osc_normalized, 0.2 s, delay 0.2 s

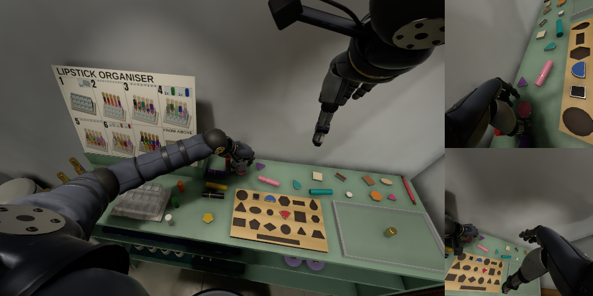R 441 -13 415, 0 0 -100, 100 0 0, 96, tips 15 -12 123, 21 106 124, 4 106 125, -13 107 122, -28 104 102. L 551 149 28, 0 0 -100, -86 51 1, 34, tips 15 -13 125, 15 -80 126, 6 -44 74, -10 -40 66, -21 -39 60. Base. Camera 121 32 642, 60 27 -75, 41 -91 0

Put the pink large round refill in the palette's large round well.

[0.000, 0.000, 0.000, 0.000, 0.000, 0.000, -1.00, 0.000, 0.000, 0.000, 0.000, 0.000, 0.000, 0.000, 0.000, 0.000, 0.000, 0.000, 0.000, 0.000, 0.000, 0.000, 0.001, -0.008, -0.065, 0.000, 0.000, 0.000, 0.48, 0.000, -0.006, 0.000, 0.000, 0.006, 0.000, 0.000, 0.000, 0.000, 0.000, 0.000, 0.000, 0.000, 0.000, 0.000, 0.000, 0.000, 0.000]
